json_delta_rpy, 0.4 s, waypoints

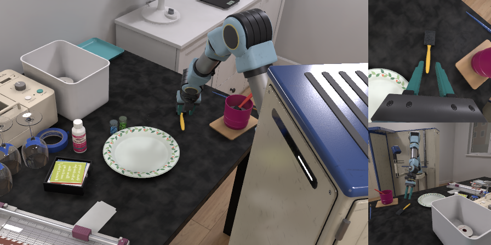R 312 -682 77, -7 -48 -88, -99 13 1, 31. Camera 640 564 1032, -20 -76 -62, -98 19 8

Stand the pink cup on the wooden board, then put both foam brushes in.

{"arm": {"position": {"x": 2.4, "y": -17.3, "z": -61.0}, "rotation": {"roll": 0.0, "pitch": -0.1, "yaw": 0.4}}}
